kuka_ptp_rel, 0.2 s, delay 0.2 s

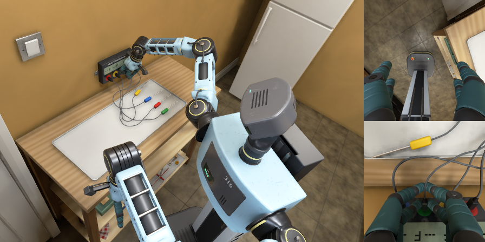R joints 54 127 -84 86 -73 50 111, 183 -761 100, 16 -30 -94, 88 48 0, 0, tips 18 -4 130, 19 6 132, -19 12 131, -19 -11 131. L joints 101 5 -79 85 -80 103 -8, 407 -60 231, 0 0 -100, 0 -100 0, 112, tips 19 66 131, 19 -66 131, -19 -66 131, -19 66 131. Torso joints 695. Base. Camera 496 238 948, -40 -55 -74, -90 40 19

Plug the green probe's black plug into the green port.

R: PTP_REL {A1 0.08, A2 -0.24, A3 -0.17, A4 -0.37, A5 0.10, A6 -0.03, A7 -0.23}
R: GRIP(31.2)
R: SET_thumb({thumb_x 0.0, thumb_y 0.7, thumb_z 1.2})
R: SET_index({index_x 0.0, index_y -0.1, index_z 0.5})
R: SET_middle({middle_x 0.0, middle_y 1.9, middle_z 0.8})
R: SET_ring({ring_x 0.0, ring_y -0.9, ring_z 0.7})
L: PTP_REL {A1 0.01, A2 -0.16, A3 -0.04, A4 -0.20, A5 -0.02, A6 0.01, A7 -0.05}
SET_base({forward -0.1, left 0.3, turn_left -0.03})
